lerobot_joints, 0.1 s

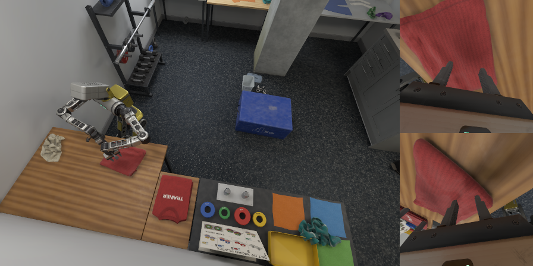R joints 88 4 -96 101 -94 61 -59, 324 150 917, -4 40 -91, -40 -84 -35, 39. L joints 102 77 -101 119 -87 90 -64, 360 332 953, 0 0 -100, 96 -28 0, 61. Torso joints 396. Base. Camera 408 1193 2361, -41 -26 -87, -57 82 2
{"right_j1.pos": 87.9, "right_j2.pos": 3.5, "right_j3.pos": -95.8, "right_j4.pos": 100.5, "right_j5.pos": -94.2, "right_j6.pos": 60.8, "right_j7.pos": -59.0, "right_grip.pos": 35, "left_j1.pos": 102.4, "left_j2.pos": 77.5, "left_j3.pos": -101.1, "left_j4.pos": 119.4, "left_j5.pos": -87.2, "left_j6.pos": 89.7, "left_j7.pos": -64.4, "left_grip.pos": 55, "t1.pos": 395.8, "forward.pos": 0.0, "left.pos": 0.0, "turn_left.pos": 0.0}

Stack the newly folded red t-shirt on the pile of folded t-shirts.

{"right_j1.pos": 90.9, "right_j2.pos": 4.2, "right_j3.pos": -96.9, "right_j4.pos": 103.0, "right_j5.pos": -93.5, "right_j6.pos": 62.0, "right_j7.pos": -47.9, "right_grip.pos": 40, "left_j1.pos": 101.7, "left_j2.pos": 73.8, "left_j3.pos": -101.5, "left_j4.pos": 117.6, "left_j5.pos": -87.2, "left_j6.pos": 88.6, "left_j7.pos": -68.0, "left_grip.pos": 50, "t1.pos": 398.3, "forward.pos": 0.0, "left.pos": 0.0, "turn_left.pos": 0.0}
